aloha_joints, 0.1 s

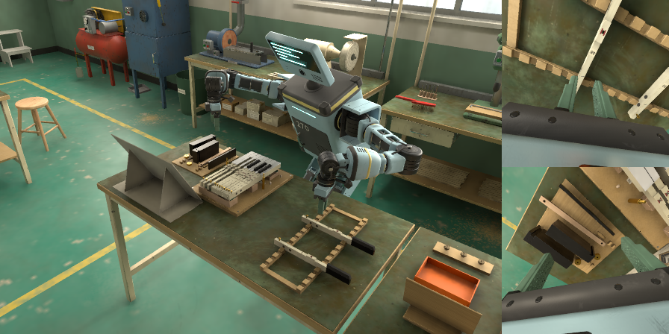R joints 126 54 -84 104 -81 102 -108, 489 -288 223, 0 1 -100, 35 94 1, 110. L joints 112 80 -86 112 90 -91 -31, 422 437 114, -1 -1 -100, 89 45 -1, 26. Torso joints 410. Base. Camera 1375 1306 1032, -49 -71 -50, -83 56 1
[1.960, 1.404, -1.493, 1.962, 1.572, -1.587, -0.548, 0.23, 2.197, 0.944, -1.463, 1.815, -1.413, 1.776, -1.890, 1.00, 0.410, 0.000, 0.000, 0.000]

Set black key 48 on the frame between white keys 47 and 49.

[1.888, 1.494, -1.512, 1.911, 1.531, -1.502, -0.844, 0.23, 2.196, 0.944, -1.464, 1.814, -1.413, 1.776, -1.891, 1.00, 0.410, 0.000, 0.000, 0.000]
